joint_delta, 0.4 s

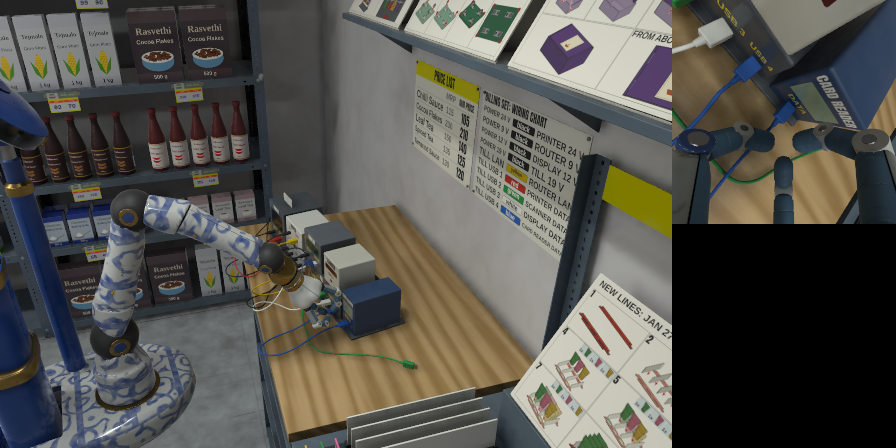R joints -8 12 -28 112 29 25 27, 580 -137 927, 58 -8 -81, 27 -92 29, 20, tips 0 -18 133, 15 9 133, -16 9 133. Torso joints 388. Base. Camera 115 -1173 1790, 38 80 -46, 90 -43 -2

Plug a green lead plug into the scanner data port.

R490448489562471483507499t500500499i500500500m499500500 B500500500
